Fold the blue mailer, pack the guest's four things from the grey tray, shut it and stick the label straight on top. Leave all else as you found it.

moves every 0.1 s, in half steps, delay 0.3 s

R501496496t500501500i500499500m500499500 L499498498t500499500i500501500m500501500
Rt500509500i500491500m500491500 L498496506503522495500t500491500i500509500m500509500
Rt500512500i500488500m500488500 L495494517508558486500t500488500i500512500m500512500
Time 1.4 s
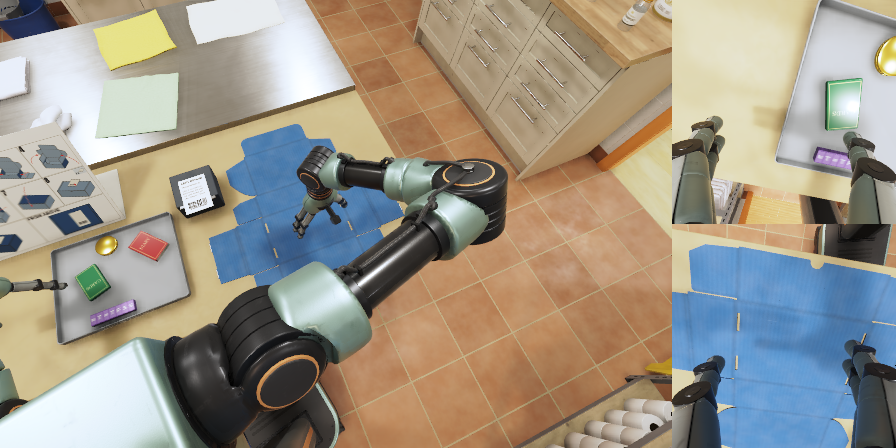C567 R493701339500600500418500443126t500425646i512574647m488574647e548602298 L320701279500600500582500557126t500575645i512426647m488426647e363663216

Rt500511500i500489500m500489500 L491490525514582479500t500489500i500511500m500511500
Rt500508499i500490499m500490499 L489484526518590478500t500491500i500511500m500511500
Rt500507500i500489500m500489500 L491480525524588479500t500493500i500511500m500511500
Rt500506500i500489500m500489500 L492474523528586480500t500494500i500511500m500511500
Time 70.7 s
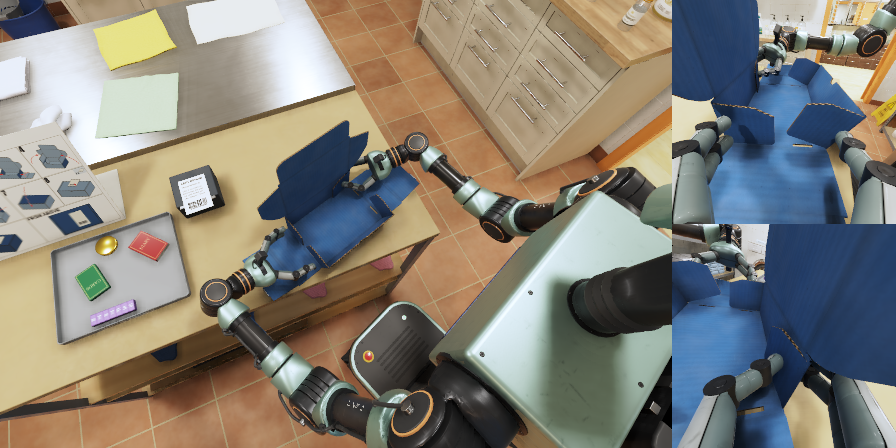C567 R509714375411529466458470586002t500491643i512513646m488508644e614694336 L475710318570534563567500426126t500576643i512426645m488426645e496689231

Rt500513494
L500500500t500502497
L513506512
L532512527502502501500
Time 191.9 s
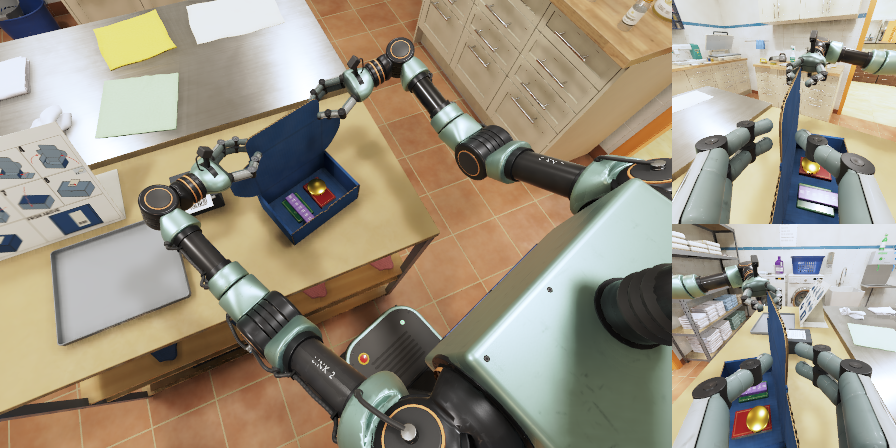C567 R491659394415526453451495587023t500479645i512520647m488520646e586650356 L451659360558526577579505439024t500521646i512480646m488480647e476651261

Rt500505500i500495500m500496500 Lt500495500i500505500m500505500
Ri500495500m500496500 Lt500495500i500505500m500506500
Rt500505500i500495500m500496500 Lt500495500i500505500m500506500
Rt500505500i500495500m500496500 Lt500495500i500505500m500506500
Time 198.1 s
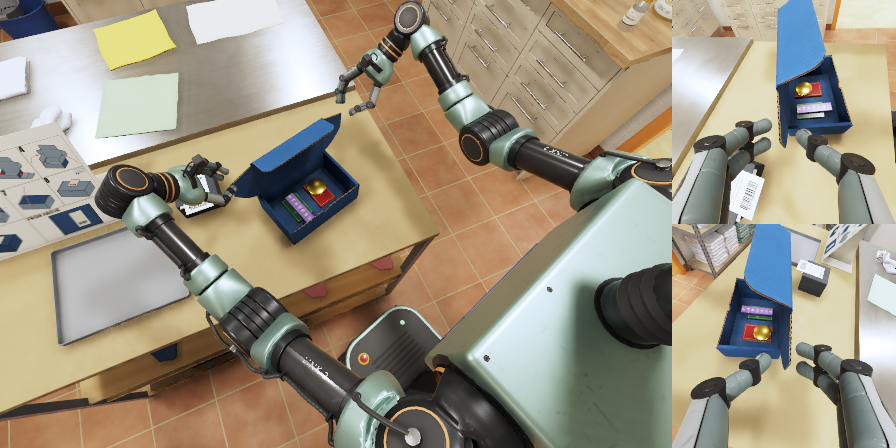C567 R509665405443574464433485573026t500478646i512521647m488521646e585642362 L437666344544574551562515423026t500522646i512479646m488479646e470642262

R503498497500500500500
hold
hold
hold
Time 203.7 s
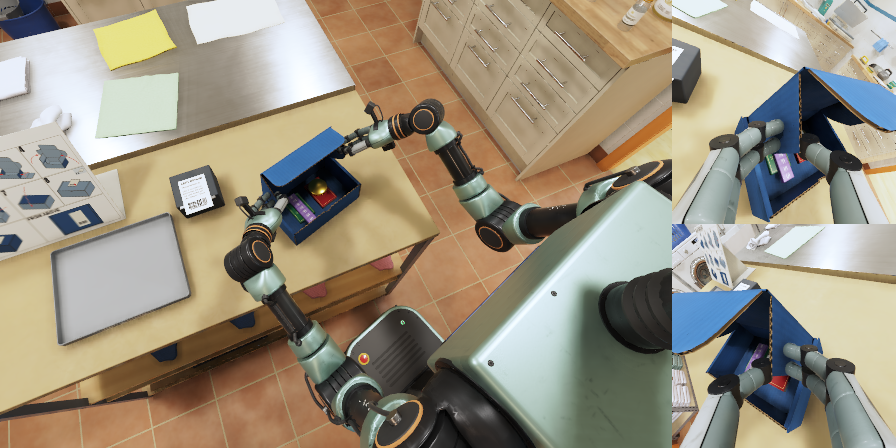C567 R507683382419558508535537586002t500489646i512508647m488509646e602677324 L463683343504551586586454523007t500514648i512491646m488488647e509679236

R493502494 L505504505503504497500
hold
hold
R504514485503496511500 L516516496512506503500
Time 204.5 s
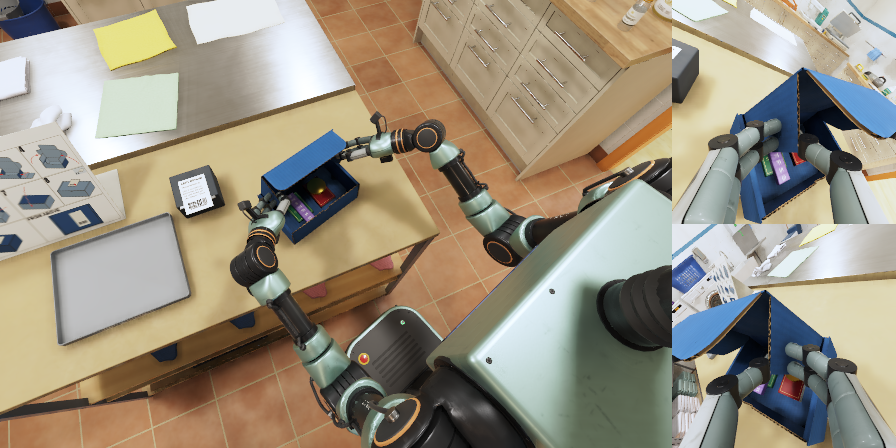C567 R507685379412546512535545582006t500487647i512510647m488511647e607680315 L464685342502545589587455521008t500513647i512489647m488487649e511680233

R513546483518490517500 L516548486519510515500
R513544489522484512500 L510546486514516518500
R514544493525480507500 L504546486510520523500
R509528498516484502500 L502530492504516516500
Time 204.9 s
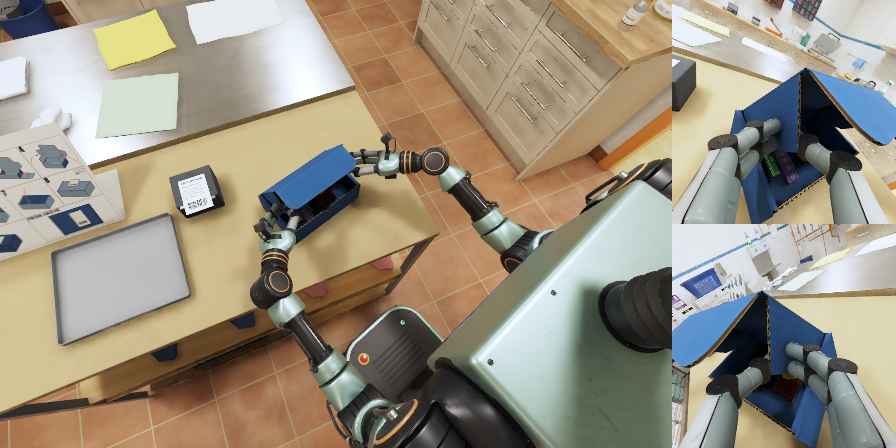C567 R511692375406530516527536589007t500487647i512510648m488512647e617682306 L468692338498530595593464513008t500513647i512488647m488487649e520682223

L502516499
R499506498
hold
Rt500512495i500490497m500491497 Lt500485494i500511496m500516494
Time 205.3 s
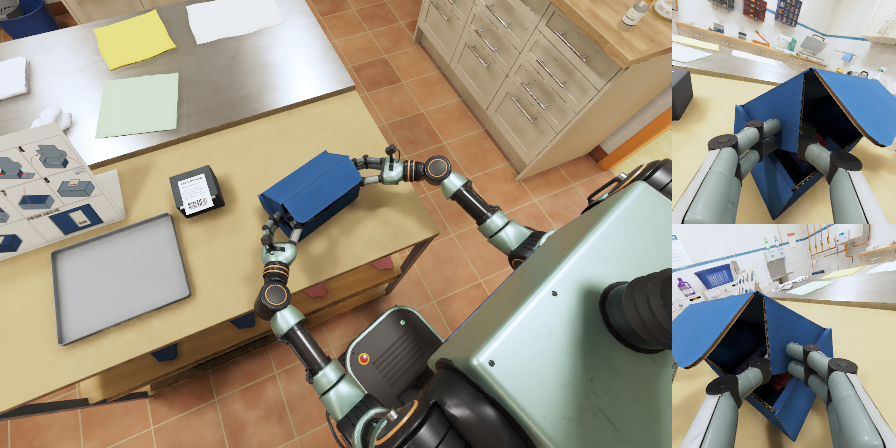C567 R513698374404524513519522596007t500487647i512510648m488512647e621682306 L468698336501524597597478504008t500513647i512488647m488487649e519682219

R499500498495492497500t500504499i500497499m500497499 Lt500487494i500510496m500515494
R501498498494490492500t500499500i500501500m500501500 Lt500487495m500514495
R500494500494490490500t500498500i500502500m500502500 L505506503499500496500t500488496i500509497
R502492499496492491500t500497500i500503500m500503500 L506506502499494496500t500488496m500513496
R513488491499496496500t500496500i500504500m500504500 L506504502499490498500t500489496i500508497
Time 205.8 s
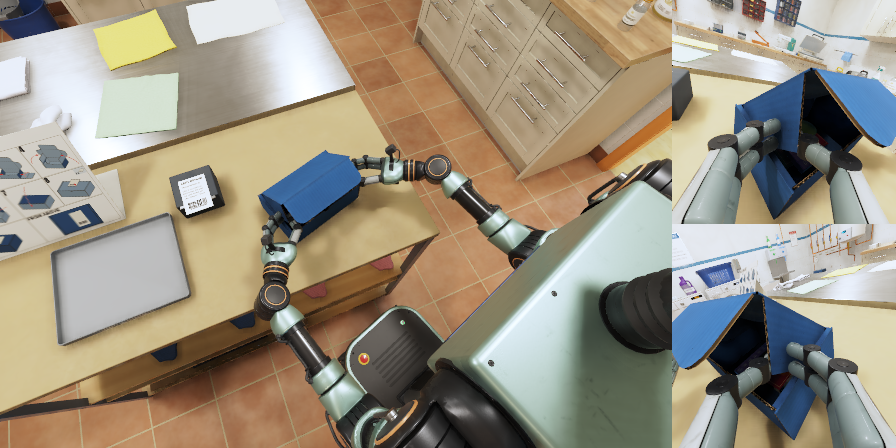C567 R513698374404526511517523596009t500486648i512511648m488512648e621682307 L468698336501524597597478504008t500513647i512489647m488487649e519682219

R523486483502498501500t500490498i500511499m500511499 L506502500498490499500i500508497
R532488480t500482497i500519498m500517499 L506502500500492500500t500492497
R539486485t500478498i500524499m500523499 L504502499501494498500i500505498
R553486504503500503500t500476499i500526499m500526499 L501500498501496498500
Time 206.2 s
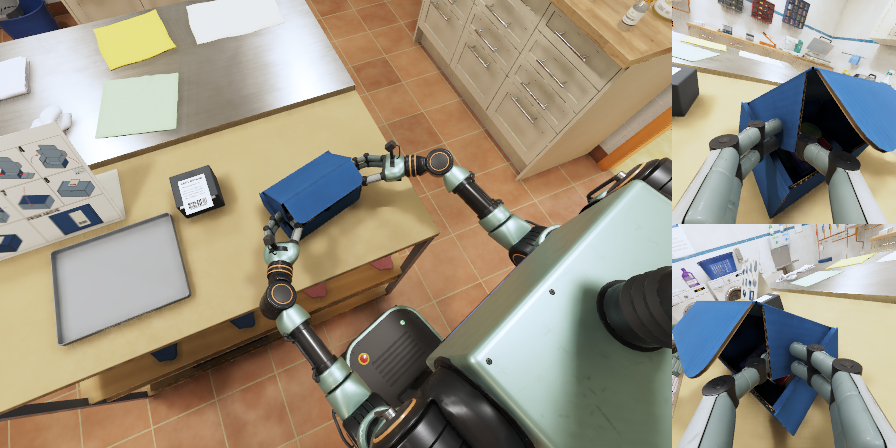C567 R515697373405531508515524596016t500482648i512515648m488516648e622682309 L469699336495525597597477511004t500510646i512491646m488488649e522682219

R560482522503496503500t500480500i500522500m500522500 L501500498i500503499
R549470527503478497500
R528454528504458491500m500507500
R505440526506442485500
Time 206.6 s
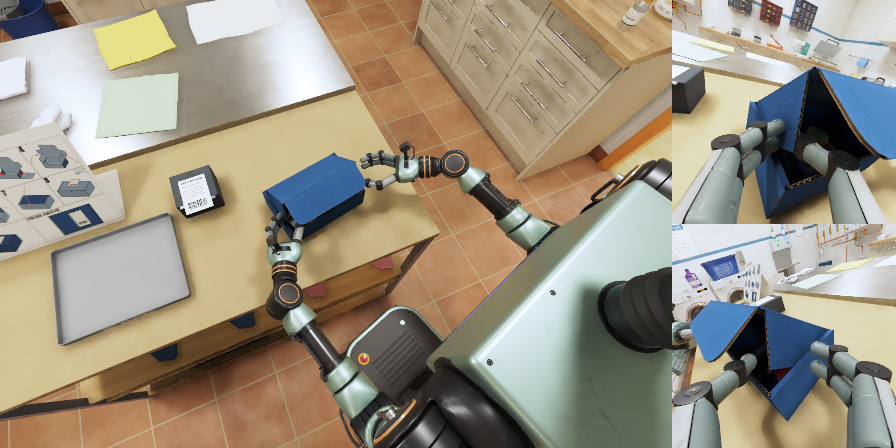C567 R524694372405529507514523596066t500457646i512540647m488540647e633680309 L469699336491524597596476515002t500510646i512493645m488489649e526682219

R490436522507432483500
R475442510509434482500
R461452498513440483500
R439468480519448484500
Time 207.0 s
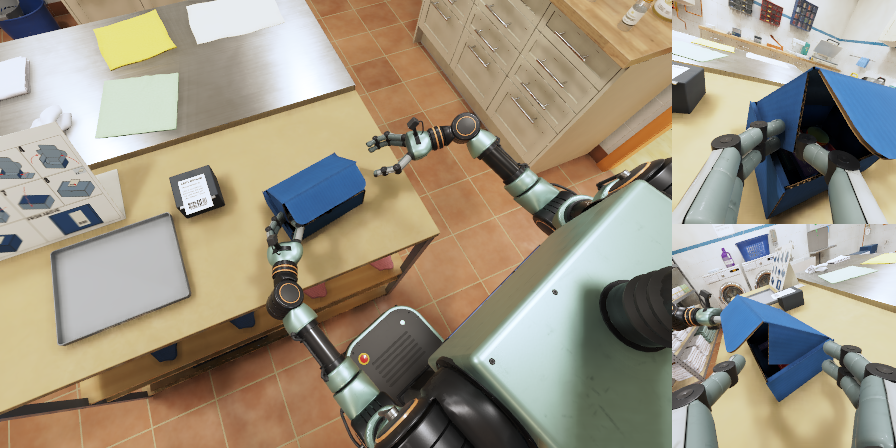C567 R529684377410537478484519597085t500448646i512551647m488551647e637674329 L469699336491525596596476515002t500510646i512493646m488489649e526682219

R422484467521456485500
R412494458522460487500
R417498462520466489500
R447498474515478491500
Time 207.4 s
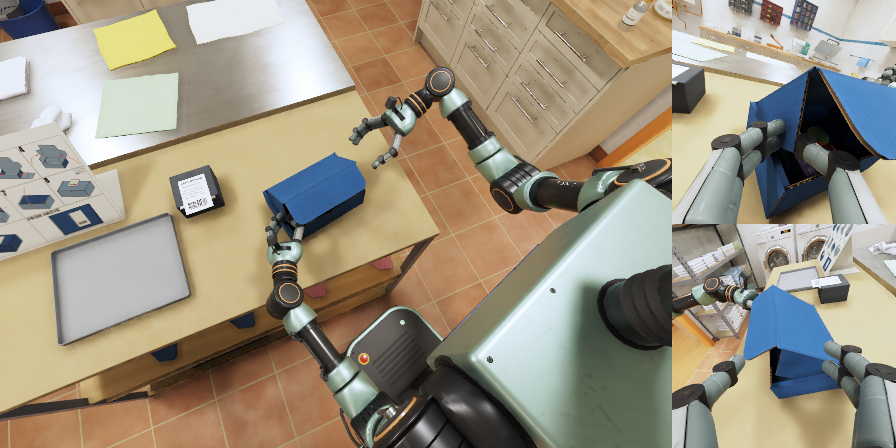C567 R520677375430550449448514584085t500448646i512551647m488551647e611669344 L469699336491525596596476515002t500510646i512493646m488489649e526682219

R479498486507490496500
hold
R502498499
hold
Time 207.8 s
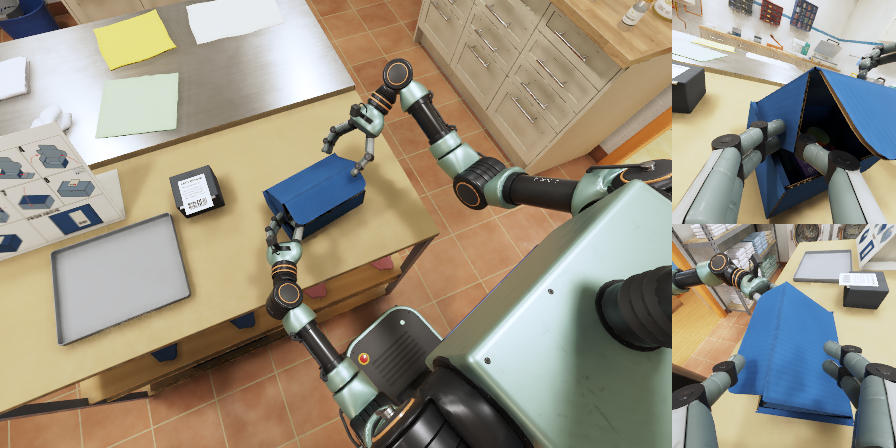C567 R506677369446561442432509573085t500448646i512551647m488551647e587662343 L469699336491524597596476515002t500510646i512493646m488490649e526682219

hold
hold
hold
R500500500
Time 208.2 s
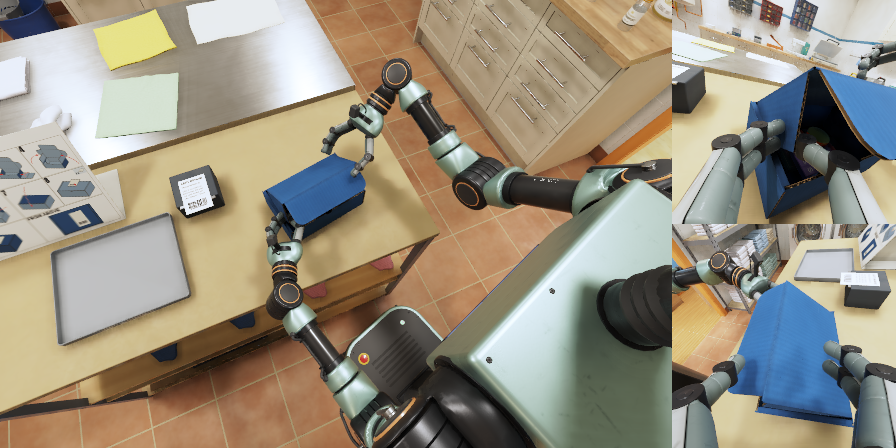C567 R505677369446561442432509573085t500448646i512551647m488551647e586662343 L469699336491525597596476515002t500510646i512493646m488489649e526682219

hold
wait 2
R504514476503512503500 Li500501500m500511495
R507528456507522506500
R502528455507518504500
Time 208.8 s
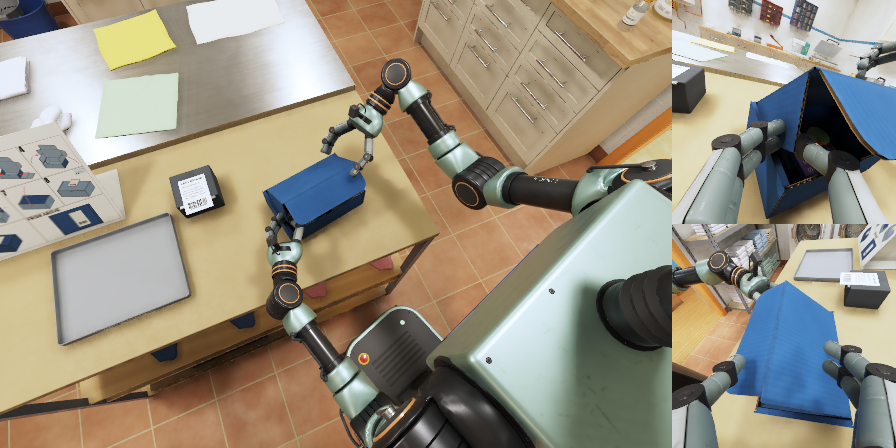C567 R505677369446561442432509573085t500448646i512551647m488551647e586662343 L469699336491525597596476515002t500510646i512493646m488489649e526682219

R490522468503508503500
R481522476
R482522483 L500500500
R488512489
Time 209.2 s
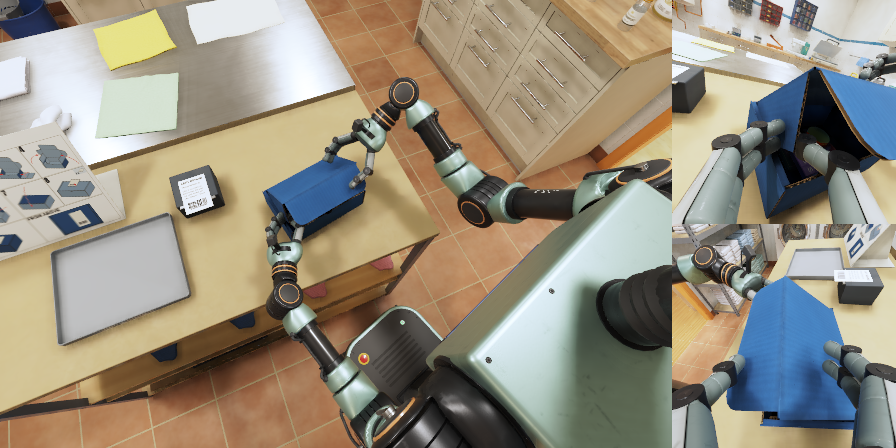C567 R506681363439562450440504580085t500448646i512551647m488551647e591670334 L469699336491525597596476515002t500510646i512493646m488490648e526682219

hold
Rm500499500
hold
Rm500498500 Lt500495498m500508497
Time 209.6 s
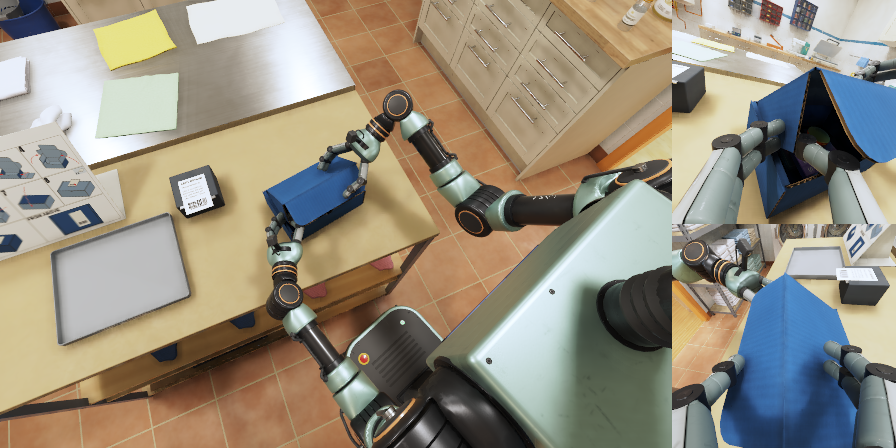C567 R502685359438561451441504580087t500448646i512551647m488552647e589671330 L469699336491525596596476515002t500510646i512493646m488490648e526682219

L502496501t500498499i500501500m500503499
Rt500501499 L502494499t500501500i500499500m500499500
L507490487t500502500i500498500m500498500
R501502498500500500500m500497500 L511486474t500503500i500496500m500497500
R499506502504500501500t500501500 L508484463t500504500i500495500m500496500
R496514507507500504500 L497484456t500511499i500489501m500490499
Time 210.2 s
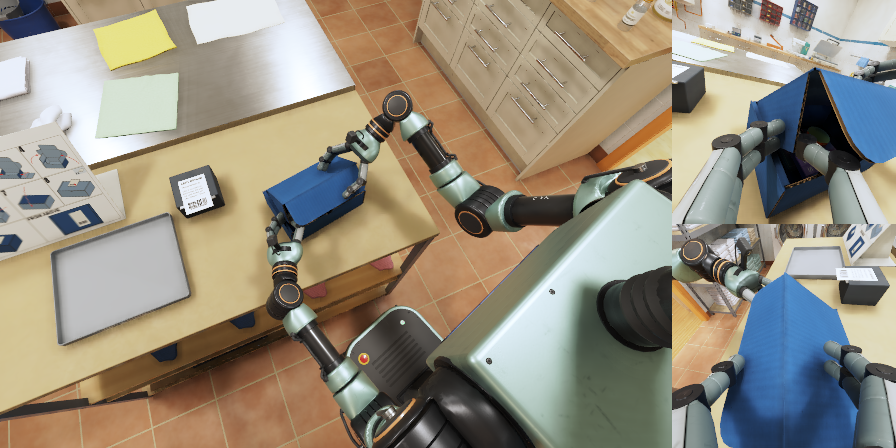C567 R502685359438561451441504580087t500448646i512551647m488552646e589671330 L469699336491525596596476515003t500511647i512493646m488489648e526682219

R493518511505500503500 L476484448t500510498m500493498
R493518513m500498501 L459484442499504502500t500506498
R490518514t500502501 L454478447496522507500t500501499
R490520514 L456474453491542512500t500498500
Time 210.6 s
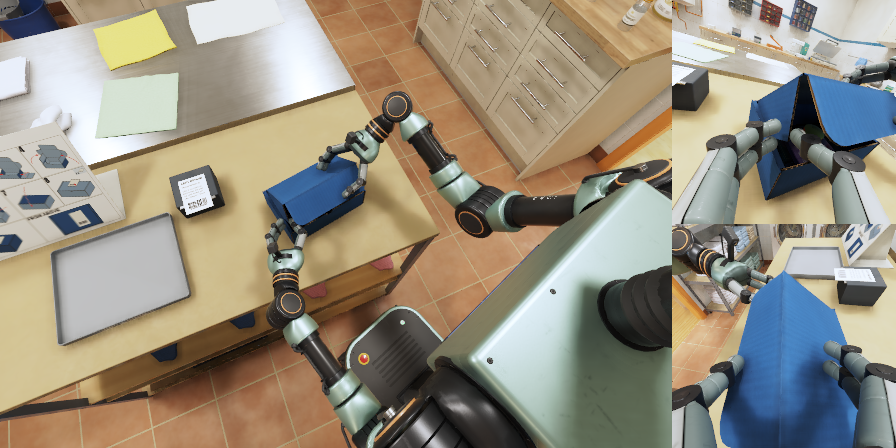C567 R501686360437561453441500580086t500447645i512551647m488551646e589671330 L470696329491525597596476515014t500517647i512487646m488484648e526682212

R493520513502500501500 L457466460488558515500
R495522511504500501500t500503501 L458462462487564517500
R500524506509502504500t500504501 L460460463489568520500m500501500
R504524501513502507500 L465462466489562518500
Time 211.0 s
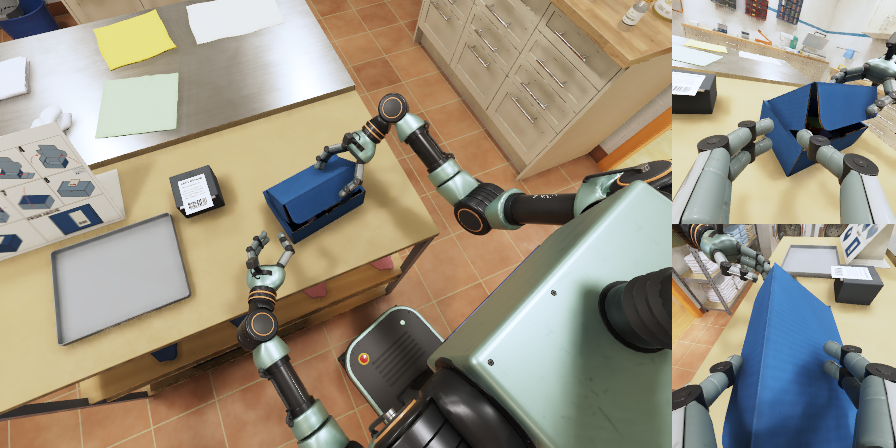C567 R499690363436561453440499580088t500446645i512551647m488551647e588670331 L462692318505528596598481501025t500522645i512481647m488480646e506676199

R508526494516500510500 L480474480493540511500
R508526492517500513500t500505500 L496490493
R508526492519500513500
R508526492518500511500t500505500m500496500
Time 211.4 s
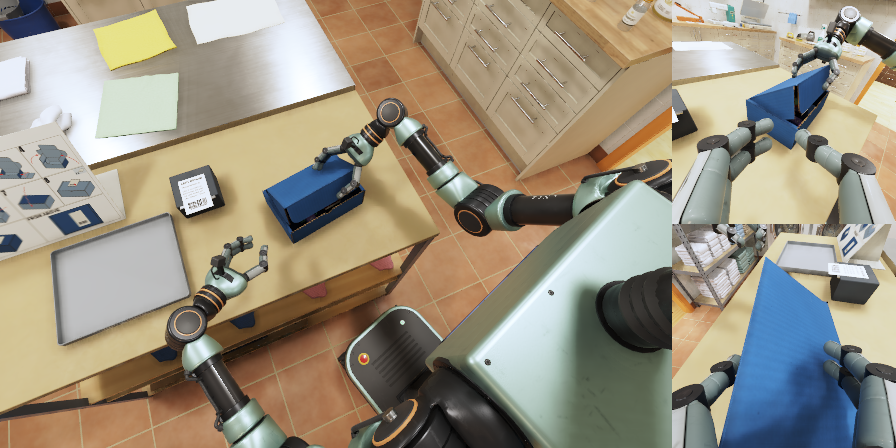C567 R498694364434562457441492580088t500446646i512551647m488551647e589671330 L454685310542539582590492457024t500521645i512480647m488480646e483667204

R505518495511500507500
Rt500504500
Rm500494501 L501498502
R504504501
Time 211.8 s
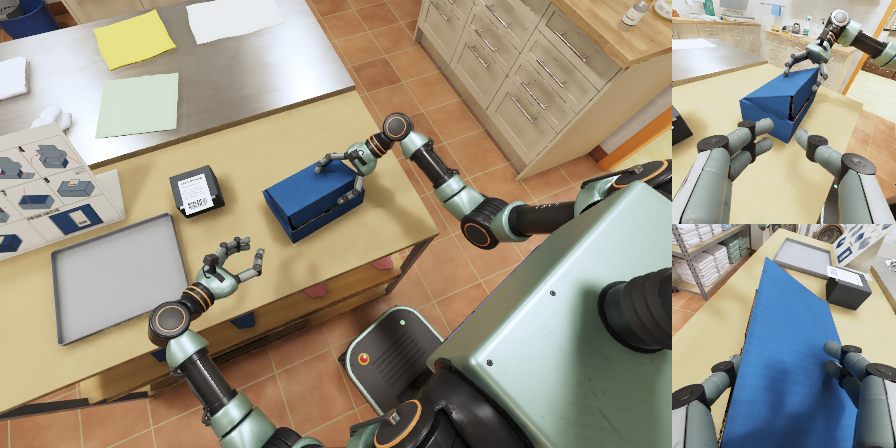C567 R499698362428561466442475578087t500448646i512551647m488553647e593675323 L453684309547540578587492451024t500521645i512480647m488480646e481666206

Rm500494501
Rm500493501
L501500502
hold
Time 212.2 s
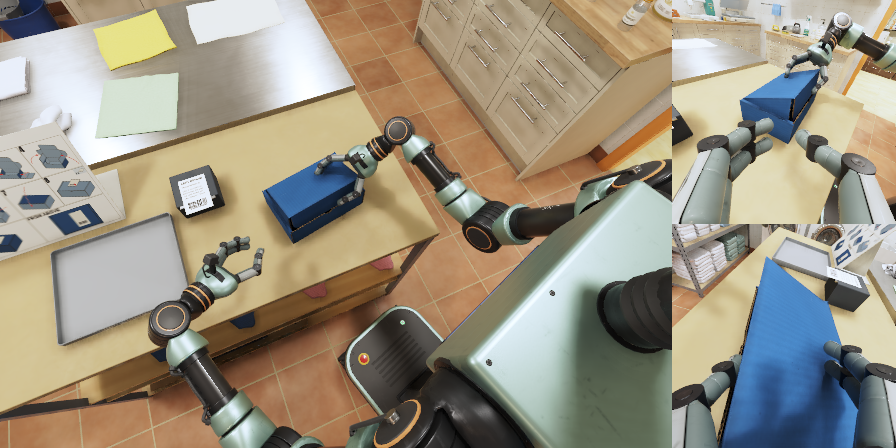C567 R499699362427560467443473577086t500448646i512551647m488553646e594676322 L453684309547540578587492452024t500521645i512480647m488480646e481666206

Rm500492501
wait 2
R503500495489502493500t500494500i500509500m500502501
R505498489480506489500t500492500m500503501
R505496487475506485500t500491500m500504501
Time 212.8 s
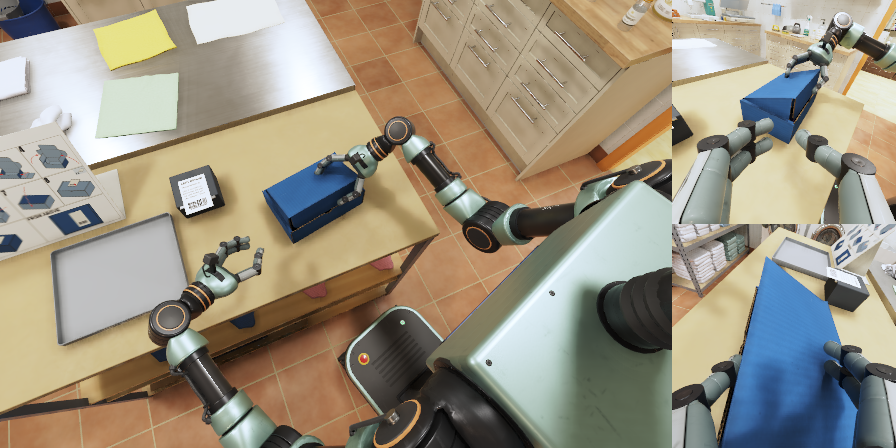C567 R499699362427560467443473577086t500448646i512551647m488552647e594676322 L453684309547540578587492452024t500521645i512480647m488480646e481666207

R505498487475504483500m500502501
R505504487474502483500t500498500
R507510489474502483500 L502498501
R506512493475500483500
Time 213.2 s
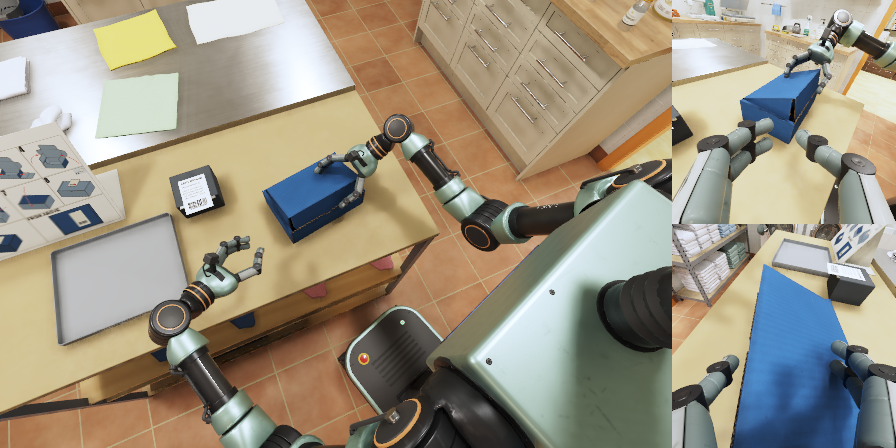C567 R500698361430561463444486582102t500440646i512559647m488560647e593675323 L453684310547540578587492452024t500521645i512480647m488480646e481666207

R505514497479498484500m500493501
R505512497484498490500m500492501
Rm500491501
Rm500491501
